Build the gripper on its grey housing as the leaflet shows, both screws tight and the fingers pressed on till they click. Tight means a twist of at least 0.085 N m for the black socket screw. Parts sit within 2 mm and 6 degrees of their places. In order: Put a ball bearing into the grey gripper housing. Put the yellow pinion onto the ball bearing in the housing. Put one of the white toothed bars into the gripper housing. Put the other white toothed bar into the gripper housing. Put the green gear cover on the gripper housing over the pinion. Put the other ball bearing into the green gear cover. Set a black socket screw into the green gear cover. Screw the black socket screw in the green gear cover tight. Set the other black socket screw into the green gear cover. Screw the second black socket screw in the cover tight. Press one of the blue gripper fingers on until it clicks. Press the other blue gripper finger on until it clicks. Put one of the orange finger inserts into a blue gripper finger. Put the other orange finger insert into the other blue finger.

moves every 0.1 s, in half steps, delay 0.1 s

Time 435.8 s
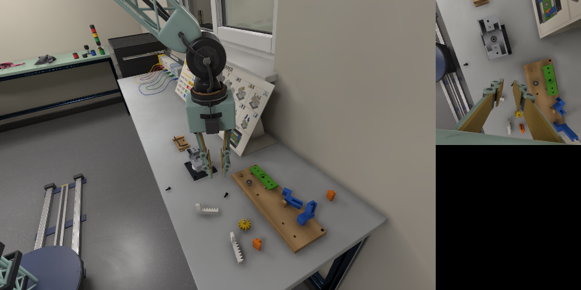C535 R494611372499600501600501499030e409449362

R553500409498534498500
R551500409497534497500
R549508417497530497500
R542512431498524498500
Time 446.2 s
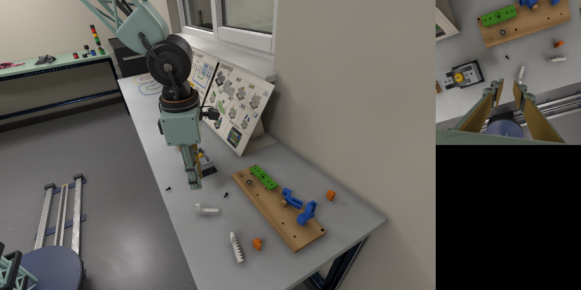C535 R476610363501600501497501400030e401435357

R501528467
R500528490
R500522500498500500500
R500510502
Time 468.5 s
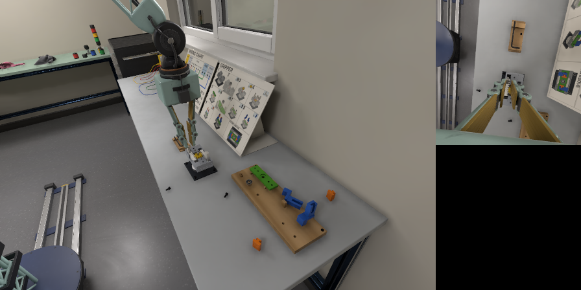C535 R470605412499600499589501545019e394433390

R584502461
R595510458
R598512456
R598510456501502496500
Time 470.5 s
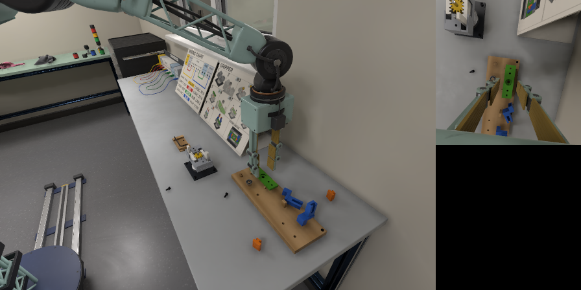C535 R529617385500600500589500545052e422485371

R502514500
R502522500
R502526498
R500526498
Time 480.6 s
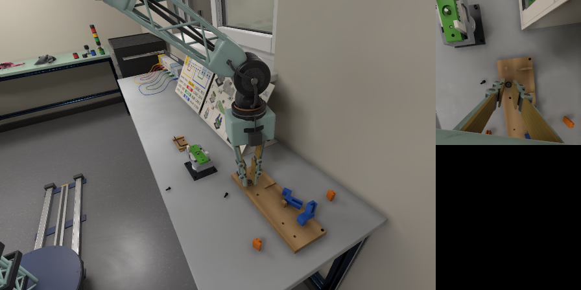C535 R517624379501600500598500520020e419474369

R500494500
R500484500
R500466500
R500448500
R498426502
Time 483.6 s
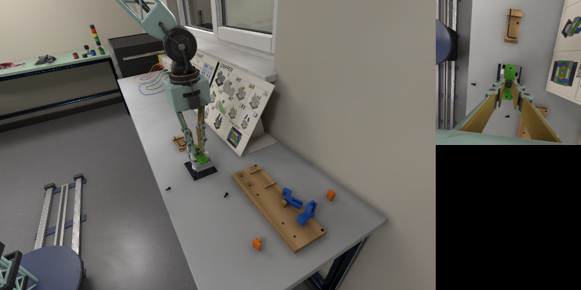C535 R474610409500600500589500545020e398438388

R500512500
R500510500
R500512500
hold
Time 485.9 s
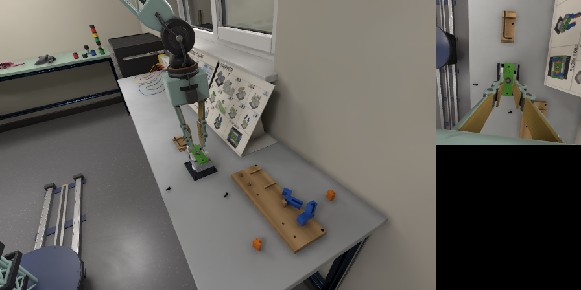C535 R475604408501600500596499529030e395433387

R514498483500564502500
R515502481500566500500
R516500481500566500500
R516498481500566500500
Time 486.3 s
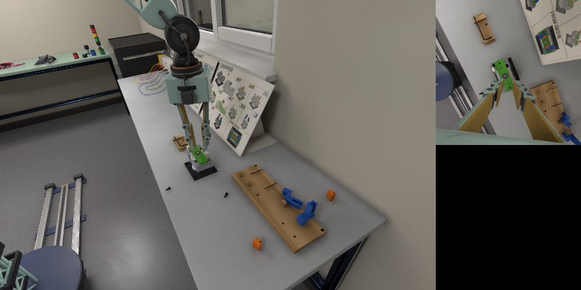C535 R478603404500600500598500481030e397435384

R514502483500568500500
R512500482500568500500
R515498481500566500500
R516500481500566500500
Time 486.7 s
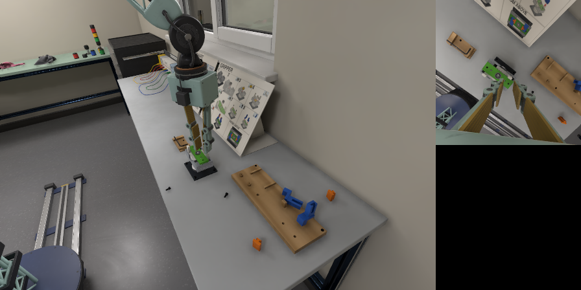C535 R481603400499600500577500436030e398436381

R515502481500566500500
R514502483498566500500
R515500481498568498500
R514500483500568498500
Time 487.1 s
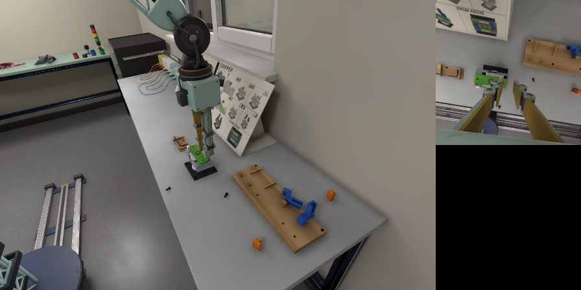C535 R484603396500600500537500407030e400438379

R515500481500566500500
R515500481500566500500
R515500481500566500500
R515498481500566498500
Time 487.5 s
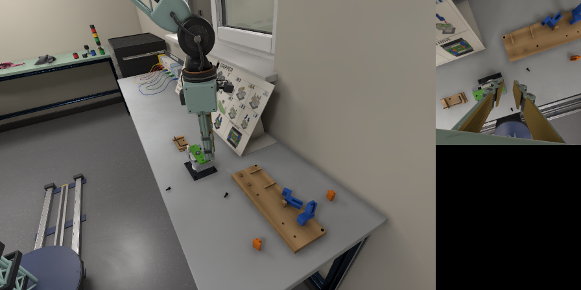C535 R487603392499600500488500401030e401439376

R516500483498568500500
R514500483498568500500
R514500483500566500500
R515500481500566498500
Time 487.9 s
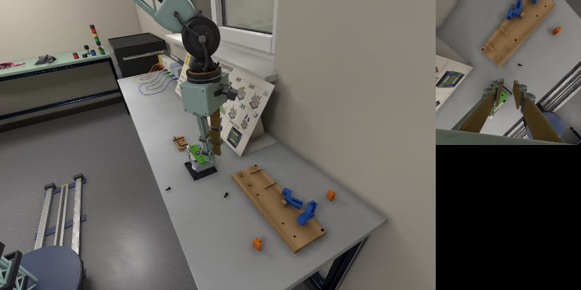C535 R490603388499600500441500419030e403441374

R515500481500566498500
R515502481500566500500
R515502481500566500500
R514502483498566500500
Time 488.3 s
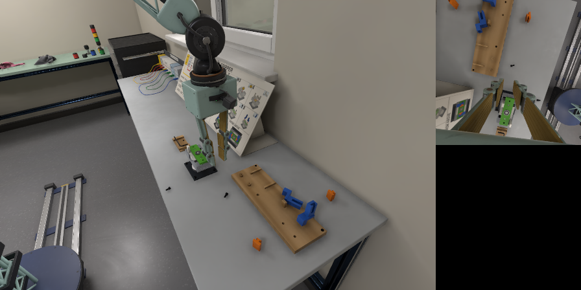C535 R493603384500600500410500457030e404442371

R514500483498568500500
R515498481500568500500
R515500481500566498500
R515500481500566498500
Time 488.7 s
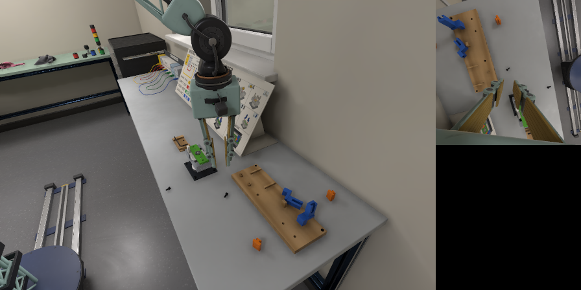C535 R496603380500600500400500506030e405444369

R514500483500566500500
R514504483498562500500
R512514484498556500500
R508538490500540500500
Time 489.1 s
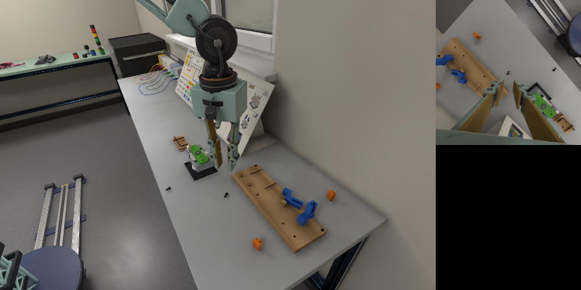C535 R499604376499600500413500550030e407447367

R506560493500522498500
R502576498
R500574500
R500562500
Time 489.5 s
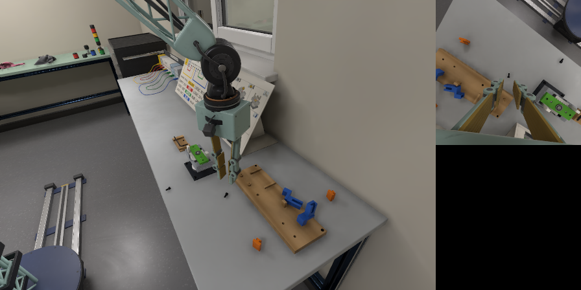C535 R500619375499600500419499558030e412456366

R500546500
R500524500
R500512500
hold
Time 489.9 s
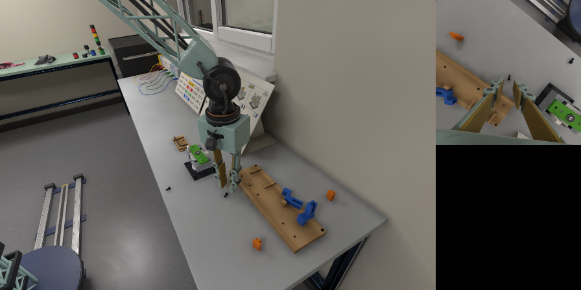C535 R500625375500600500419500558030e414460367

hold
hold
R500500500500502500488
R500504500
R500510500
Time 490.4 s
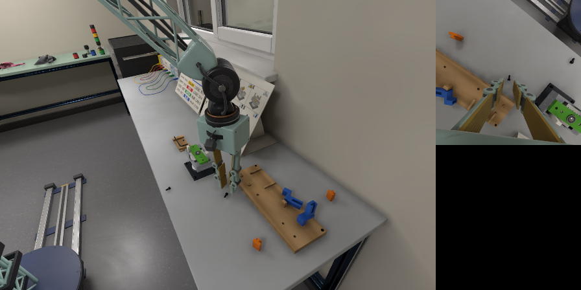C535 R500625375500600500419500559029e414460367

R500516500
R500520500
R500520500
R500516500
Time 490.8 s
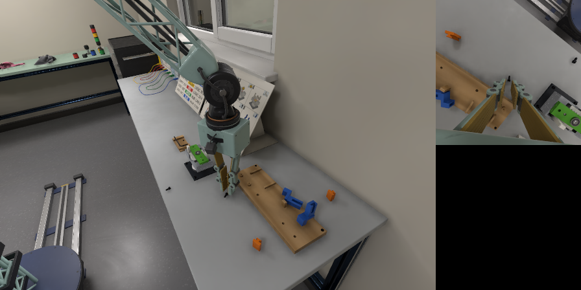C535 R499629375500600500419500559018e415463367

R500510500
R500506500
R500504500
R500502500500500502482
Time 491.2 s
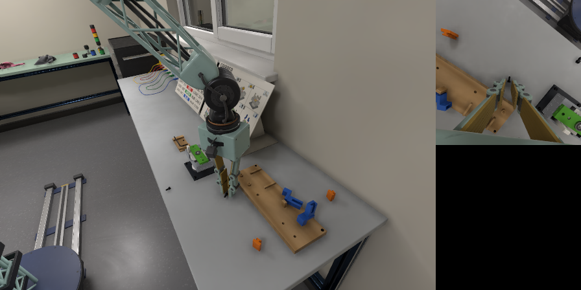C535 R500631375500600500419500559018e416464367

hold
hold
hold
hold
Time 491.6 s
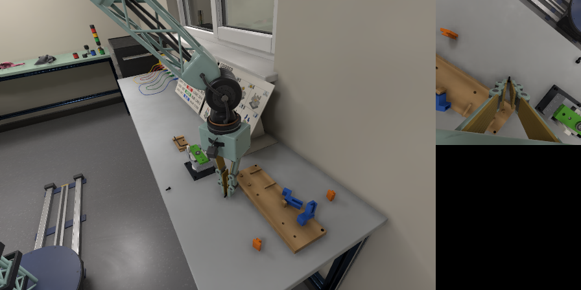C535 R500631375499600500419499559009e416464367

hold
R500494500
R500486500
R500468500
R500450500
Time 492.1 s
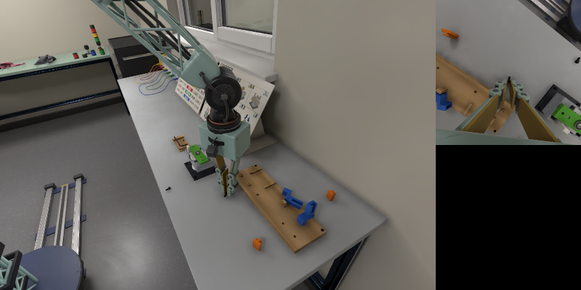C535 R500629375499600500419500559008e415462367

R500426500
R500410500500500500500
R500402502
R495406503504498499500
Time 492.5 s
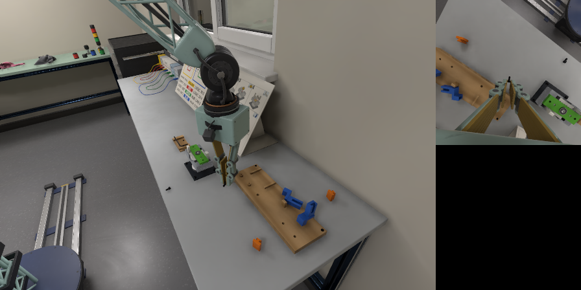C535 R500613375501600500419501559008e409449366

R488430510516490493500
R480456514527482488500
R479480514532480485500
R481494512532482487500
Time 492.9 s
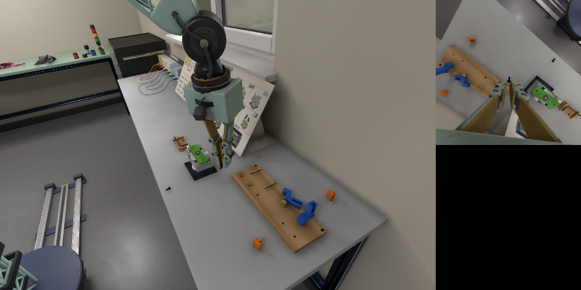C535 R497600378508599512414501551008e401436361

R481502512531482488500
R483502513533482489500
R481502512534482487500
R483504513535480489500
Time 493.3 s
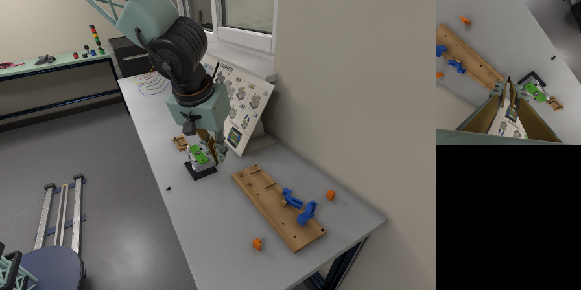C535 R493599381514593532408500540008e400434351

R483506513537480490500
R480508516543476489500
R477506520550472488500
R476510523557470490500
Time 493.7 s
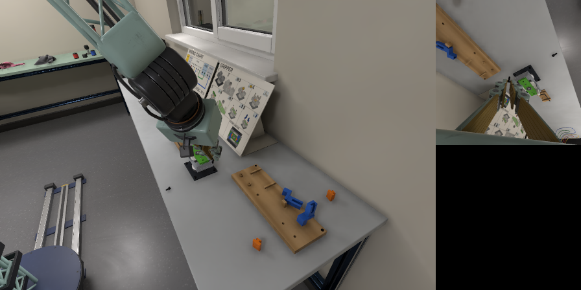C535 R488600384515581557403500525008e404440340

R477510528563468493500
R477510528565468494500
R478512524562470497500
R478514524557474500500
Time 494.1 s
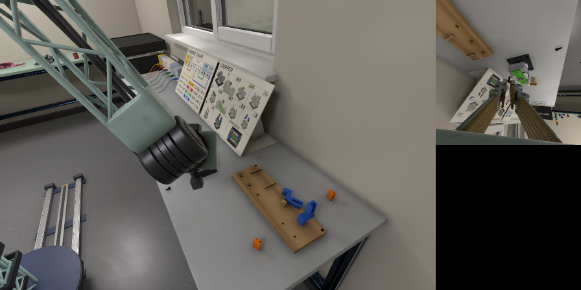C535 R483602390502553585400500502008e415465328

R483520523553476503500
R485526521544480504500
R489534512530488503500
R492532507516496501500
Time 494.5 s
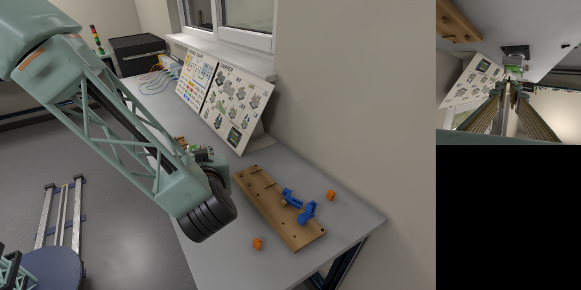C535 R480606394485526596401500485008e423492325

R498524502
R500514502
R500506500
hold
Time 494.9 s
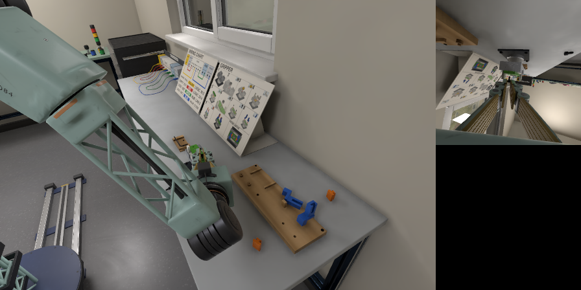C535 R479610395485521597401500485008e424497325

R500500500
hold
hold
hold
